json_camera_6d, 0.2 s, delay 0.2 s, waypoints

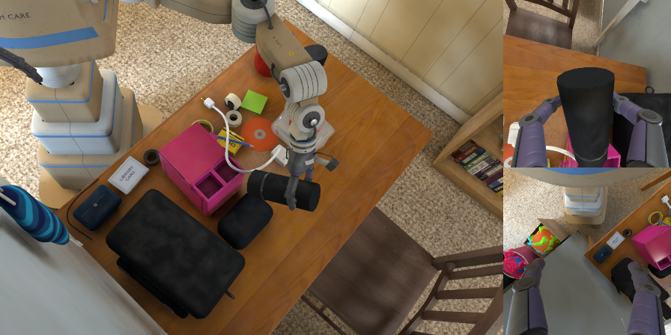R -506 -181 844, -10 38 92, 99 -1 11, 126, tips 0 -74 146, 0 74 147. L 117 66 1033, 3 78 63, -50 56 -66, 61, tips 0 40 146, 0 -38 146. Camera 1189, 10 -38 -92
{"right": {"position": [-0.506, -0.181, 0.844], "rotation": [-0.050, -0.925, 0.376, 0.994, -0.009, 0.110], "gripper": 0.126, "thumb": [0.000, -0.074, 0.146], "index": [0.000, 0.074, 0.147]}, "left": {"position": [0.117, 0.066, 1.033], "rotation": [0.867, 0.293, -0.402, -0.497, 0.558, -0.665], "gripper": 0.061, "thumb": [0.000, 0.040, 0.146], "index": [0.000, -0.038, 0.146]}}

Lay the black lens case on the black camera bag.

{"right": {"position": [-0.506, -0.182, 0.844], "rotation": [-0.050, -0.924, 0.378, 0.994, -0.009, 0.109], "gripper": 0.126, "thumb": [0.000, -0.074, 0.146], "index": [0.000, 0.074, 0.147]}, "left": {"position": [0.081, 0.075, 1.012], "rotation": [0.893, 0.301, -0.335, -0.449, 0.527, -0.722], "gripper": 0.046, "thumb": [0.000, 0.012, 0.139], "index": [0.000, 0.003, 0.132]}}
